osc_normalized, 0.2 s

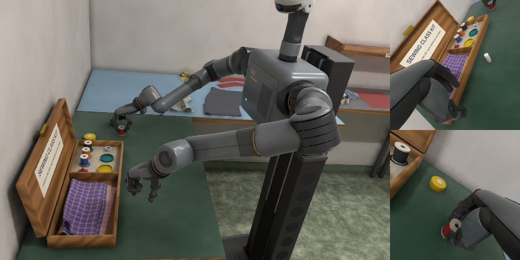R 556 -397 836, 9 -5 -99, 91 -40 10, 21, tips 16 26 124, 25 63 126, 6 64 124, -13 42 57. L 553 184 937, 1 1 -100, -65 76 0, 40, tips 17 -19 124, 26 -75 125, 6 -75 125, -13 -40 67. Camera 715 984 1625, -31 -82 -48, -95 29 12

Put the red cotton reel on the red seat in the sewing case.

[-0.004, -0.003, 0.068, -0.012, -0.004, -0.014, 0.87, 0.000, 0.000, 0.000, 0.000, 0.000, 0.000, 0.000, 0.000, 0.000, 0.000, 0.000, 0.000, 0.000, 0.000, 0.000, 0.000, 0.000, 0.000, 0.17, 0.000, 0.000, 0.000, 0.000, 0.000, 0.000, 0.000, 0.000, 0.000, 0.000, 0.000, 0.000]
